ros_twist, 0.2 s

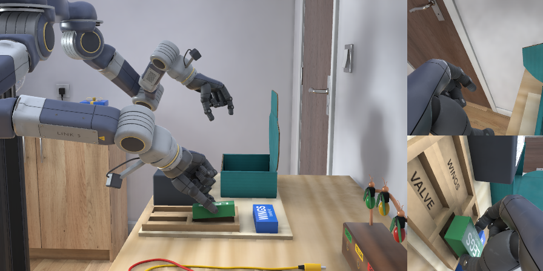R 494 -326 54, 70 -6 -71, -1 100 -9, 19, tips 15 23 124, 15 69 125, 7 45 63, -10 43 56, -22 42 51. L 503 166 182, 33 -16 -93, -74 -65 -15, 40, tips 15 -9 125, 15 -84 125, 6 -44 75, -10 -40 66, -22 -39 60. Base. Camera 524 -1268 347, -5 99 -16, 100 5 0

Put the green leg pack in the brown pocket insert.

right_twist: {linear: {x: 0.000, y: 0.002, z: -0.014}, angular: {x: 0.00, y: 0.00, z: 0.00}}
right_gripper: {position: 0.004}
right_thumb: {thumb_x: 0.000, thumb_y: -0.005, thumb_z: 0.001}
right_index: {index_x: -0.002, index_y: 0.005, index_z: 0.001}
right_middle: {middle_x: 0.000, middle_y: 0.000, middle_z: 0.000}
right_ring: {ring_x: 0.000, ring_y: 0.000, ring_z: 0.000}
right_little: {little_x: 0.000, little_y: 0.000, little_z: 0.000}
left_twist: {linear: {x: 0.000, y: 0.000, z: 0.000}, angular: {x: 0.00, y: 0.00, z: 0.00}}
left_gripper: {position: 0.039}
left_thumb: {thumb_x: 0.000, thumb_y: 0.000, thumb_z: 0.000}
left_index: {index_x: 0.000, index_y: 0.000, index_z: 0.000}
left_middle: {middle_x: 0.000, middle_y: 0.000, middle_z: 0.000}
left_ring: {ring_x: 0.000, ring_y: 0.000, ring_z: 0.000}
left_little: {little_x: 0.000, little_y: 0.000, little_z: 0.000}
cmd_vel: {linear: {x: 0.000, y: 0.000}, angular: {z: 0.00}}
